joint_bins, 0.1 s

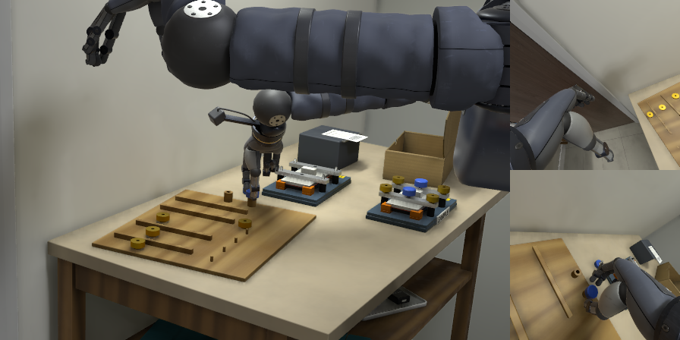R joints 42 53 -59 90 27 -87 102, 545 -423 42, 0 1 -100, 40 -92 -1, 35, tips 15 21 124, 24 71 125, 6 72 125, -10 40 66, -22 39 59. L joints 86 13 -67 86 49 -97 62, 611 -3 357, 0 0 -100, -100 0 0, 96, tips 15 12 123, 21 -106 124, 4 -106 125, -13 -107 122, -28 -104 102. Torso joints 750. Base. Camera 72 1142 578, 28 -92 -29, -95 -30 6

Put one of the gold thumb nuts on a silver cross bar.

128 128 128 128 128 128 128 78 128 131 128 127 124 128 128 124 128 128 128 128 128 128 128 128 128 128 128 128 128 128 255 128 128 128 128 128 128 128 128 128 128 128 128 128 128 128 128 128 128 128
